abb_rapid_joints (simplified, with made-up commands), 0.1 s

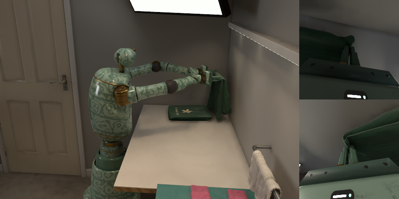R joints 109 1 -101 51 28 -50 14, 818 -3 1156, 99 10 -6, -6 0 -100, 6. L joints 116 13 -119 50 34 -49 21, 855 196 1157, 98 18 -5, 6 -3 100, 6. Torso joints 260. Base. Camera 12 -1944 1708, 14 93 -33, 99 -15 -1
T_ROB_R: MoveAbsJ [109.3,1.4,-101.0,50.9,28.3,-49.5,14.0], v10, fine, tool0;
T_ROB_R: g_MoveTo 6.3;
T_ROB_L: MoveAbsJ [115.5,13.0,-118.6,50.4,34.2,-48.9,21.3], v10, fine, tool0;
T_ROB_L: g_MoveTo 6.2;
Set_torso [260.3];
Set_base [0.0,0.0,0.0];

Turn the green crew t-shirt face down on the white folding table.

T_ROB_R: MoveAbsJ [109.8,3.6,-99.9,57.6,30.5,-54.8,15.1], v300, fine, tool0;
T_ROB_R: g_MoveTo 4.4;
T_ROB_L: MoveAbsJ [117.4,17.0,-117.9,58.8,35.7,-53.4,22.2], v400, fine, tool0;
T_ROB_L: g_MoveTo 5.4;
Set_base [-0.1,-0.1,0.0];
